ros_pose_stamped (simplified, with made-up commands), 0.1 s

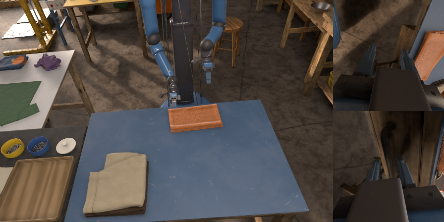R 496 -112 743, 87 -1 -50, 50 -1 87, 34. L 385 118 896, 40 0 -92, 92 0 40, 50. Base. Camera 1630 -120 1911, -70 -3 -71, 4 100 -8
right_pose: {position: {x: 0.4960, y: -0.1119, z: 0.7426}, orientation: {x: 0.616, y: 0.609, z: 0.351, w: 0.355}}
right_gripper: {position: 0.0338}
left_pose: {position: {x: 0.3850, y: 0.1182, z: 0.8956}, orientation: {x: 0.692, y: 0.691, z: 0.147, w: 0.144}}
left_gripper: {position: 0.0504}
base: {forward: 0.0000, left: 0.0000, turn_left: 0.000}

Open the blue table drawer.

right_pose: {position: {x: 0.4964, y: -0.1121, z: 0.7424}, orientation: {x: 0.616, y: 0.609, z: 0.351, w: 0.355}}
right_gripper: {position: 0.0000}
base: {forward: 0.0001, left: 0.0000, turn_left: 0.000}
